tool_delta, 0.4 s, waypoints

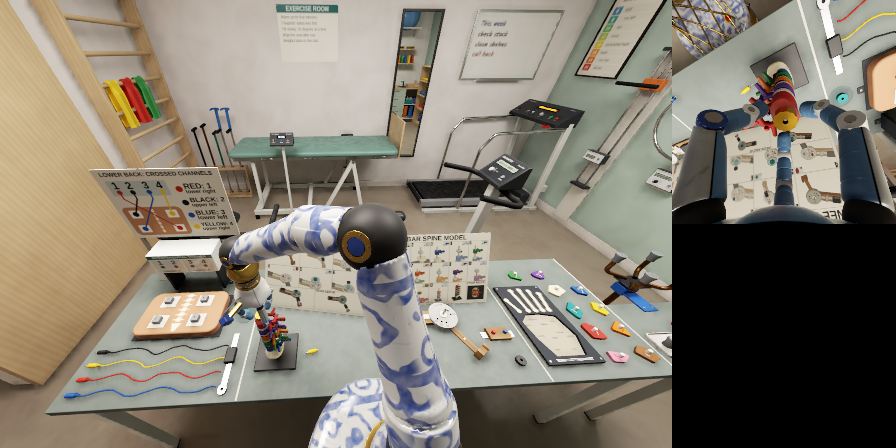R -217 601 354, 0 100 0, -61 0 79, 42, tips 0 -29 146, 25 15 146, -25 15 147. Base. Camera 852, 0 61 79, 100 0 0

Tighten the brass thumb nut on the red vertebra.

R501500500499500390500t500501500i500500500m500500500 B500500500
